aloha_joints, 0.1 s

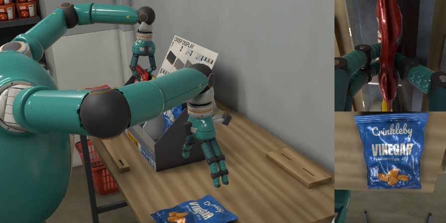R joints 81 93 -67 110 101 -85 120, 413 -380 117, 0 1 -100, 10 -99 -1, 126, tips 0 -86 139, 12 85 140, -12 85 140. L joints 106 73 -90 86 -71 93 30, 489 324 157, -13 5 -99, 99 -7 -13, 3, tips 0 8 144, 12 -12 147, -12 -12 147. Torso joints 472. Base. Camera 0 -1310 672, 31 88 -36, 93 -36 -7
[1.856, 1.269, -1.573, 1.503, -1.241, 1.626, 0.516, 0.02, 0.000, 0.008, 0.144, 0.012, -0.012, 0.147, -0.012, -0.012, 0.147, 1.410, 1.625, -1.168, 1.915, 1.761, -1.489, 2.095, 1.00, 0.000, -0.086, 0.139, 0.012, 0.085, 0.140, -0.012, 0.085, 0.140, 0.472, 0.000, 0.000, 0.000]

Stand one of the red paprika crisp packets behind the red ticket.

[1.853, 1.262, -1.577, 1.492, -1.241, 1.627, 0.513, 0.02, 0.000, 0.010, 0.145, 0.012, -0.009, 0.146, -0.012, -0.009, 0.146, 1.412, 1.624, -1.167, 1.913, 1.762, -1.492, 2.095, 1.00, 0.000, -0.086, 0.139, 0.012, 0.086, 0.139, -0.012, 0.085, 0.140, 0.472, 0.000, 0.000, 0.000]
